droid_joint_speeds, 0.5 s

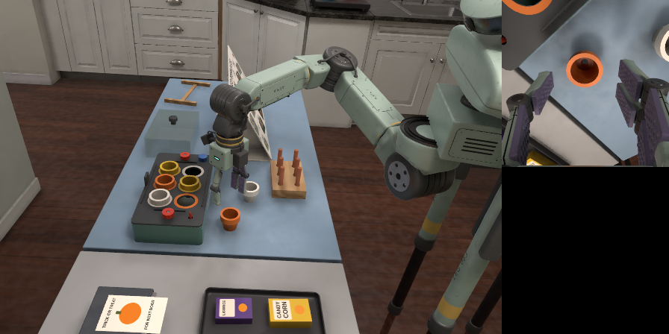R joints 56 109 -84 115 -71 88 87, 655 33 112, 1 -1 -100, -45 -89 0, 68. Torso joints 603. Base. Camera 447 785 710, 17 -82 -55, -97 -23 5

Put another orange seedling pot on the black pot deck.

[0.01, 0.01, 0.01, 0.06, 0.01, -0.02, 0.07, 0.43, 0.000, 0.000, 0.000, 0.000]
